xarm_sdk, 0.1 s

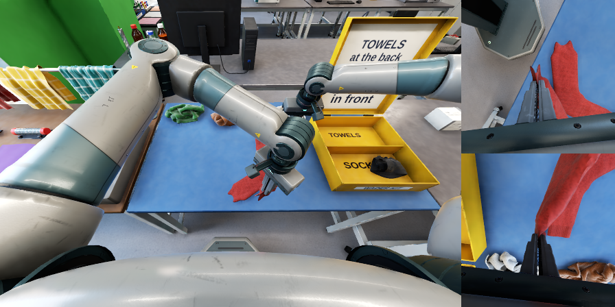R 619 -260 160, 21 0 -98, 1 100 0, 4. L 330 -122 161, 0 1 -100, 81 58 0, 4. Base. Head 0 54. Camera 128 -2 654, 58 0 -81, 0 -100 0
right.set_servo_cartesian([619.0, -260.0, 160.5, 179.7, 12.1, 179.6])
right.set_gripper_position(24)
left.set_servo_cartesian([329.5, -122.3, 161.1, 180.0, -0.4, 125.7])
left.set_gripper_position(24)
base.move(0.0, 0.0, 0.0)
head.move(0.0, 54.4)

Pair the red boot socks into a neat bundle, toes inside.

right.set_servo_cartesian([620.6, -257.5, 142.4, 179.8, 12.1, 179.6])
right.set_gripper_position(5)
left.set_servo_cartesian([330.1, -120.8, 143.0, 180.0, -0.4, 125.7])
left.set_gripper_position(5)
base.move(0.1, -0.2, 0.0)
